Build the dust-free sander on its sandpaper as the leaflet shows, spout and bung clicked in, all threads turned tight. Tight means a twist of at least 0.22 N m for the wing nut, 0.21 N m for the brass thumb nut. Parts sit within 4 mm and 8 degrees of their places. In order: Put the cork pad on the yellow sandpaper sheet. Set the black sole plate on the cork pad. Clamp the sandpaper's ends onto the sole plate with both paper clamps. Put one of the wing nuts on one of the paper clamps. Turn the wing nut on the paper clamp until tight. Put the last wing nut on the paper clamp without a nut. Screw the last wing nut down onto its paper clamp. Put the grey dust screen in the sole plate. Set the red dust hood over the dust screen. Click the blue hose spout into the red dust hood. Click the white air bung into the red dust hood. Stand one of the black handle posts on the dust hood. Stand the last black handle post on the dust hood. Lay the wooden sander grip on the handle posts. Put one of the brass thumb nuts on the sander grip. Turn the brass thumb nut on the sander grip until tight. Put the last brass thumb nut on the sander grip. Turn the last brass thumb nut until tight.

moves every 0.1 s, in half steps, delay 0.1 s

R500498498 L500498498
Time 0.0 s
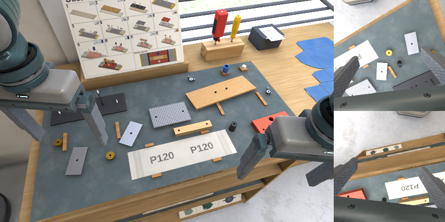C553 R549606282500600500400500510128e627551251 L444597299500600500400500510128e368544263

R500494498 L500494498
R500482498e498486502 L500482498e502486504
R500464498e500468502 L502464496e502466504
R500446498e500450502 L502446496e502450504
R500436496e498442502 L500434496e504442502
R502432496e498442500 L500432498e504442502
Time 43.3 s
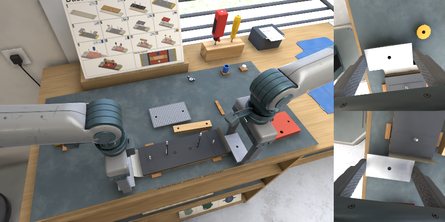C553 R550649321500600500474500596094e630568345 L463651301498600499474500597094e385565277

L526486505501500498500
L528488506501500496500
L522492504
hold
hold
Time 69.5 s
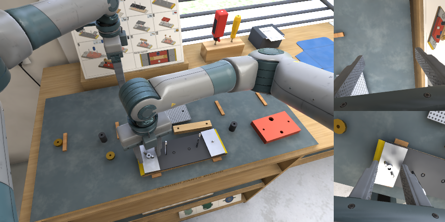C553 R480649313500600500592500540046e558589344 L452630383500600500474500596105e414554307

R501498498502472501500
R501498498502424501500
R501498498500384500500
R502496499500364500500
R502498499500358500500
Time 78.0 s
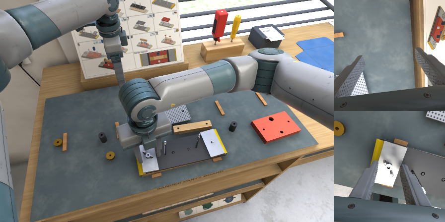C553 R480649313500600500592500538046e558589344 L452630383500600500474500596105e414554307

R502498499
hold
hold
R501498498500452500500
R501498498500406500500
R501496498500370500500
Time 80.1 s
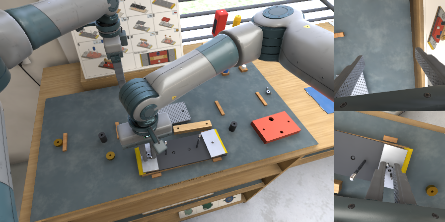C553 R480649313500600500407500464013e555567350 L452630383500600500474500596105e414554307

R502498499500516500500
R501498498500560500500
R502498499500604500500
R502498499500632500500
R502498499500642500500
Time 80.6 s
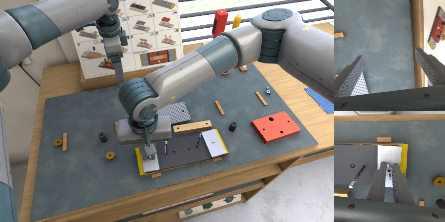C553 R480649313500600500400500500013e556568349 L452630383500600500474500596105e414554307

R502498499500644500500
R502498499500644500500
R505498497500644500500
R505498497500644500500
R504498499500644500500
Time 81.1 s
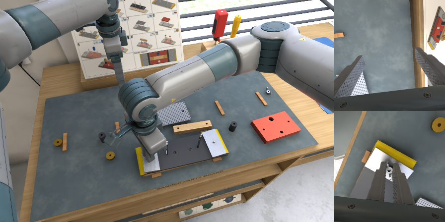C553 R480649313500600500451500587013e557575348 L452630383500600500474500596105e414554307

R504498499500644500500
R502498499500644500500
R503498497500644500500
R503500497500644500500
R503498497500644500533
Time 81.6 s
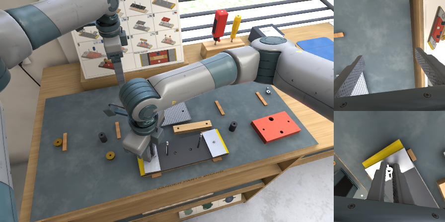C553 R480649313500600500553500585013e558583347 L452630383500600500474500596105e414554307

R501500498500614500500
R501498498502568501500
hold
R502498499
R502498499500472500500
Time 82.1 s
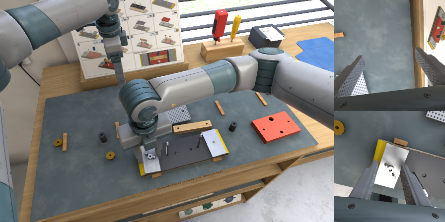C553 R480649313500600500592500538046e558589344 L452630383500600500474500596105e414554307

R502498499500424500500
R502498501500384500500
R502498499500364500500
R502498499500358500500
R502498499500358500500
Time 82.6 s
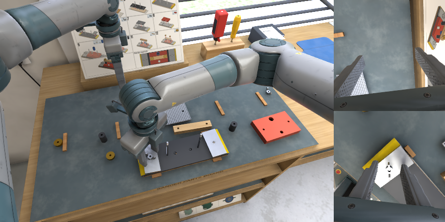C553 R480649313500600500549500587046e558584346 L452630383500600500474500596105e414554307

R501496498500356500500
R502498499498356499500
R502498499498356499500
R502498499500356500500
R502498499500356500500
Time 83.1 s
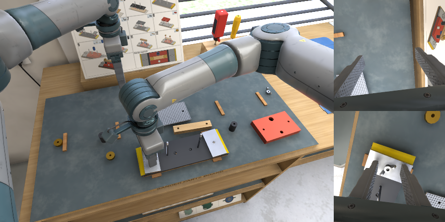C553 R480649313500600500448500585046e557576348 L452630383500600500474500596105e414554307

R501498498500356500500
R502498499500356500500
R502498499500356500500
R502496499500362500460
R502498499500400500500
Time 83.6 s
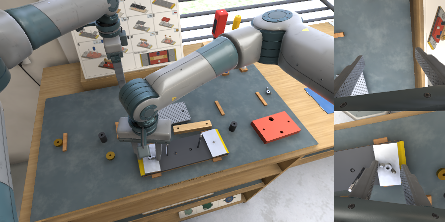C553 R480649313500600500400500495044e556569349 L452630383500600500474500596105e414554307

R501496498500446500500
hold
hold
hold
R503498497
hold
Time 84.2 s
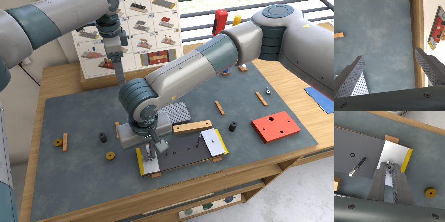C553 R480649313500600500407500462013e555566349 L452630383500600500474500596105e414554307

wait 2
R502498499500546500500
R502498499500594500500
R502498499500630500500
R501498498499640502500
R501498498499644502500
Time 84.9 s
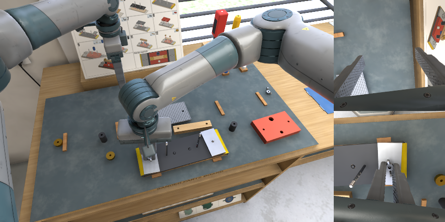C553 R481649313500600500400500504013e556569349 L452630383500600500474500596105e414554307

R499498498499644502500
R498498499499644502500
R501498498499644502500
R500498500501644502500
R500498500502644501500
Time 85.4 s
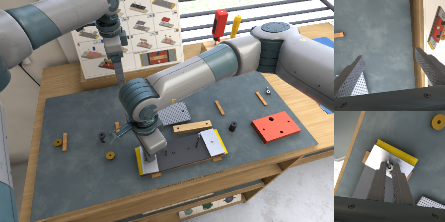C553 R481649313500600500455501589013e557576348 L452630383500600500474500596105e414554307

R500498500502644501500
R499498502502644501500
R501498502502646501500
R501498502502646501500
R502498499502626501533
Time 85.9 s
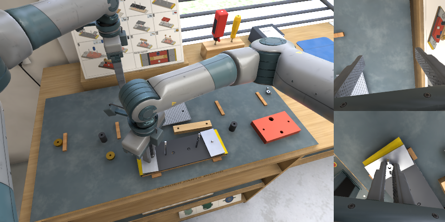C553 R480649313500600500556500583013e558584346 L452630383500600500474500596105e414554307

R502498499502582501500
hold
R502498499500512500500
R502500499500486500500
R502500499500440500500
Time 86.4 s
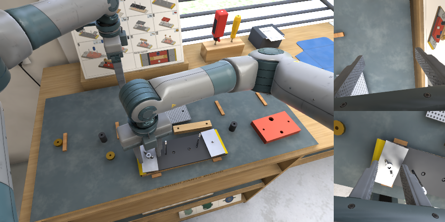C553 R480649313500600500592500538046e558589344 L452630383500600500474500596105e414554307

R502498499500396500500
R502496499500368500500
R502498499500358500500
R502498499500356500500
R502498499500356500500
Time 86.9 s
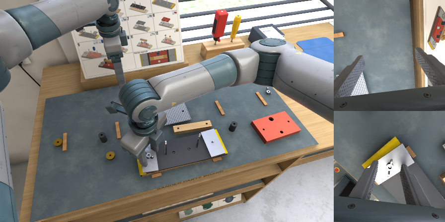C553 R480649313500600500546500589046e558583346 L452630383500600500474500596105e414554307

R501498498498356499500
R501496498498356499500
R502498499500356500500
R502498499499356502500
R503498497500356500500
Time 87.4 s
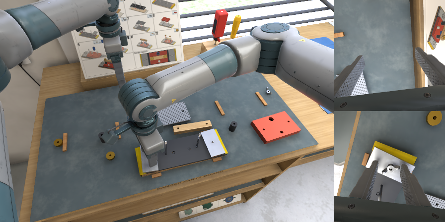C553 R480649313500600500444500583046e557575348 L452630383500600500474500596105e414554307

R502498499500356500500
R502498499500356500500
R502498499500358500500
R502498499500386500500
R502498499500432500500
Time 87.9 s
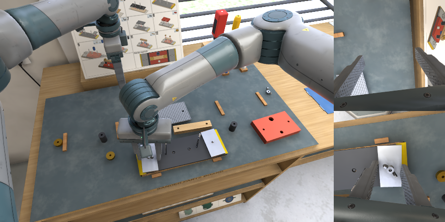C553 R480649313500600500400500491046e556568349 L452630383500600500474500596105e414554307

hold
hold
hold
hold
R501484498
R501472498500504500500
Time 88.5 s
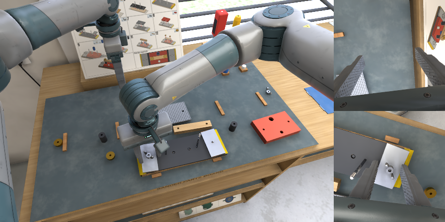C553 R480649313500600500408500462046e555566350 L452630383500600500474500596105e414554307

R493468496500524500500
R485474494500552500500
R475484493500586500500
R467490493500612500500
R461496491500628500500
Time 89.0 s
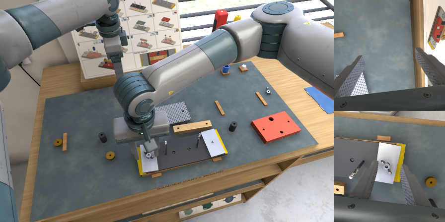C553 R478644313500600500401500487046e553565349 L452630383500600500474500596105e414554307

R457498490500636500500
R460498489500638500500
R459500491500636500500
R465502490501622502500
R471512492501600502500
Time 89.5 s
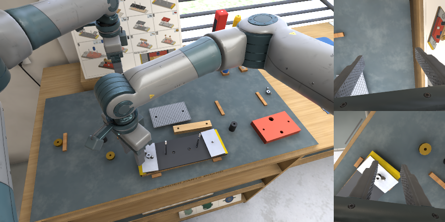C553 R469644311501600499434501575046e546570345 L452630383500600500474500596105e414554307

R485528496501564502500
R495546496500532500500
R504550499
R510544501
R516526502
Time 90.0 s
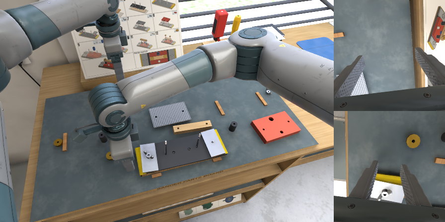C553 R465651310500600499475501597046e543576343 L452630383500600500474500596105e414554307

R518510503
R520502503
R520500503
hold
R506498500
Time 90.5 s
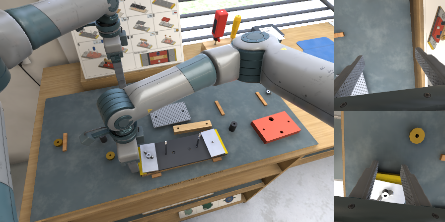C553 R468654311500600500475500597046e546578344 L452630383500600500474500596105e414554307

R493492496
R483484493
R479466492
R483448493500496500500
R497444497502478501500
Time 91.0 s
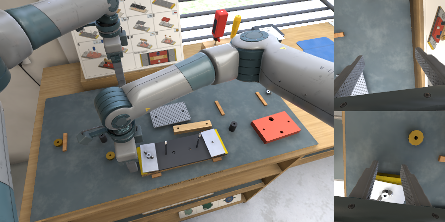C553 R466652310500600500475500597046e544577343 L452630383500600500474500596105e414554307

R511454499500454500500
R526472503500420500500
R536486506500392500500
R544494506500372500500
R546498507500362500500
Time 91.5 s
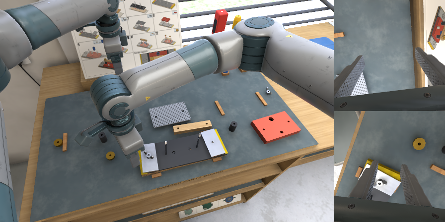C553 R468644311500600500439500579046e546570345 L452630383500600500474500596105e414554307

R546498507500360500500
R544498506498364499500
R540498507500380500500
R534500505500402500500
R524508503500434500500
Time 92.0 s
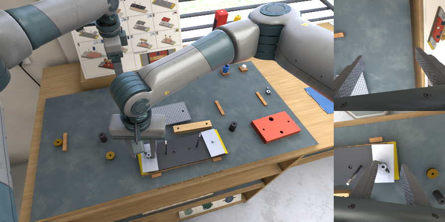C553 R477644313500600500400500492046e553565349 L452630383500600500474500596105e414554307

R515518500501462498500
R507524498
R502526499
R502518499
hold
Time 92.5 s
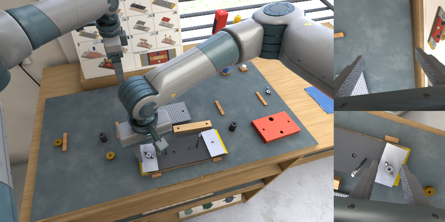C553 R480648313500600500408500462046e555565350 L452630383500600500474500596105e414554307

hold
hold
R502498499500500500460
hold
hold
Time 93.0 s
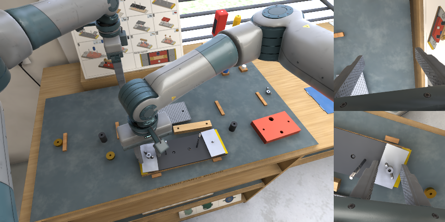C553 R480649313500600500408500462032e555566349 L452630383500600500474500596105e414554307

hold
R501498498500508500500
R501498498500548500500
R501498498500592500500
R502498499500626500500
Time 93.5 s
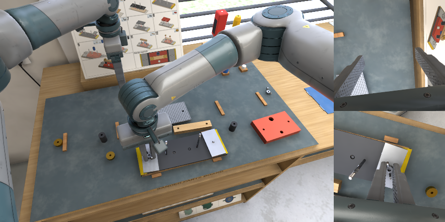C553 R480649313500600500405500469013e555567349 L452630383500600500474500596105e414554307

R502498499500640500500
R502498499500644500500
R502498499500644500500
R504498499500644500500
R505498497500644500500
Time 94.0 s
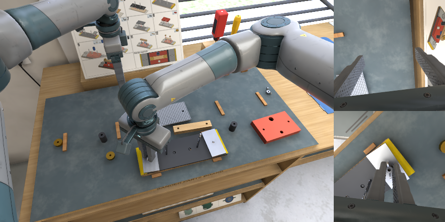C553 R480649313500600500422500563013e556573349 L452630383500600500474500596105e414554307

R504498499500644500500
R504498499500644500500
R504498499502644501500
R502498499502644501500
R503498497500644500500
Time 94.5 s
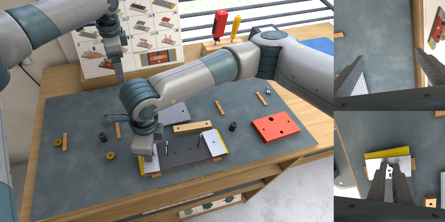C553 R480649313500600500517500598013e558580347 L452630383500600500474500596105e414554307

R503498497500644500500
R503498497500628500500
R501498496500584500500
hold
hold
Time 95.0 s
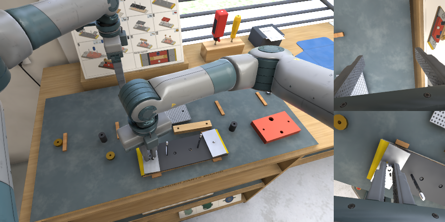C553 R481649313500600501590499544014e558588345 L452630383500600500474500596105e414554307

hold
hold
R501498496499504502532
hold
hold
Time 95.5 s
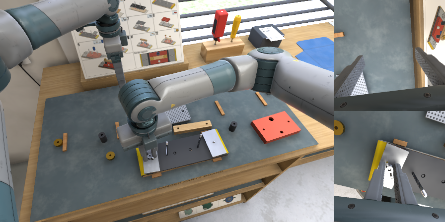C553 R480649313501600501592499539034e558589344 L452630383500600500474500596105e414554307

hold
hold
R502488499
R502474499
R502446499e496462513
R504418499500498500500e492424523
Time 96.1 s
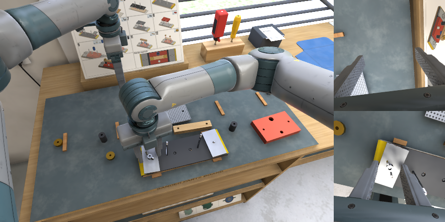C553 R480648313500600501592500538046e558588345 L452630383500600500474500596105e414554307

R515392506500490500500e504400530
R533378517500478500500e526392534
R564396539498454499500e567416535 L510500493
R598430558498432499497e609444534 L520506487
R625472574498412499500e642476527 L539516473e502506501
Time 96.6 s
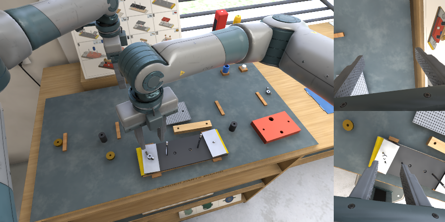C553 R485627316499600501587500549046e562570351 L452630383500600500474500596105e414554307

R637502582500404500500 L559528458e502510501
R642520585501400498500 L583540440e504518501
R642526585501398498500 L601552426e511530505
R640528585501398498500 L612558417e518534509
R637528584501400498497 L613558415e525534513
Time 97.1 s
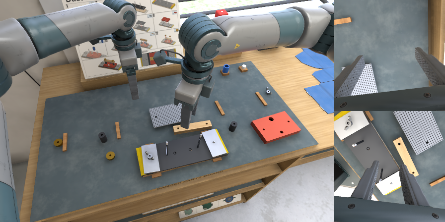C553 R513626334499600500536500593043e595567354 L465637374500600501474499596105e414556306

R637526584501400498500 L604552423
R635526583500402500500 L590546432
R633526581500402500500 L568534448
R631526580500404500500 L548524461
R630524578502406499497 L529514477
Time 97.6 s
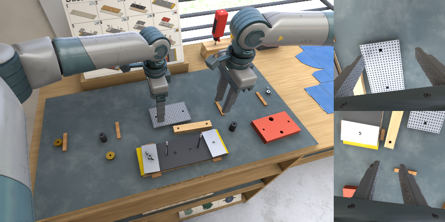C553 R542632352499600499464500593040e627566347 L486648359500600501474499596105e419563309

R627524579502406499500
R626526579502406499500
R626526579501406498500e570486457
R626524577501406498500
R626522579502406499500
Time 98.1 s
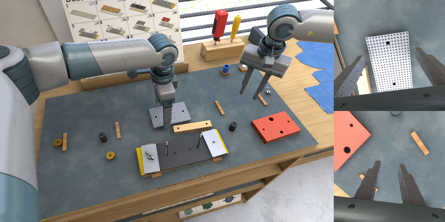C553 R570639369499600499412500548037e648565336 L490650356500600500474500596105e421564310

R622524576502410501497
R608524565502420501500
R587524551502434499500
R555524532502458499500
R527526516502478499500
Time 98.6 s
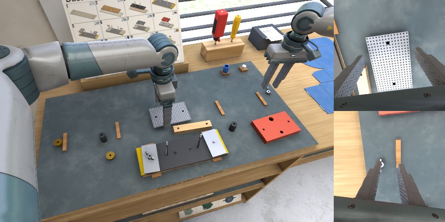C553 R594644385499600499401499488034e658564329 L490650356500600500474500596105e421564310

R509520505
hold
hold
hold
hold
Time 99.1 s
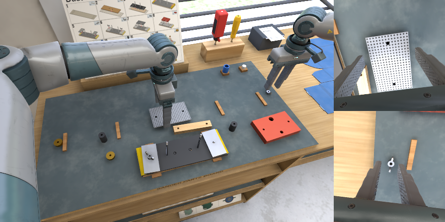C553 R598648387500600500402500478034e658565328 L490650356500600500474500596105e421564310

hold
R497496497
R494496498 L497498497
L495500496
R494496498
R497496497
hold
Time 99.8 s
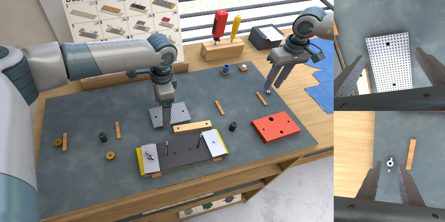C553 R597648387500600500402500478034e658565329 L490650356500600500474500596105e420564309

hold
R499504496 L506504500
R499512496501504498500 L512512501
R500524494501506498500 L512518501
R499530496501508498500 L506520500
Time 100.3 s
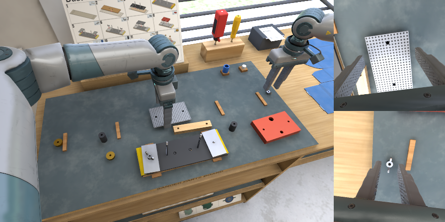C553 R597649387500600500402500479034e658565329 L491652357500600500474500596105e421565310

R499528496 L501514498
R499522496
R499512496
hold
hold
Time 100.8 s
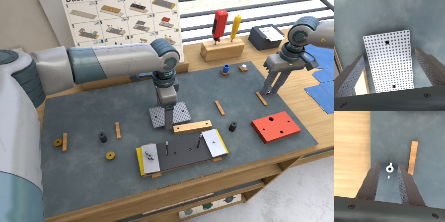C553 R597655387501600500402501482034e657568329 L491654357500600500474500596105e422567310

R499498498500500500473 L499498498500500500471
hold
hold
hold
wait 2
R498482499
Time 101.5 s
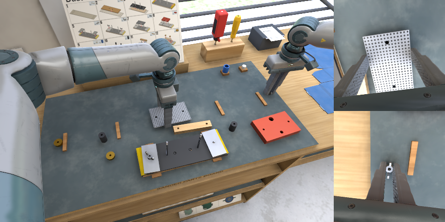C553 R597655387501600500402501482014e657568329 L491654357500600500474500596087e422567310

R495468496500498500500
R476454481500490500500
R454452458500478500500
R419460432500462500500e486486515
R393470408500448500500e470494525
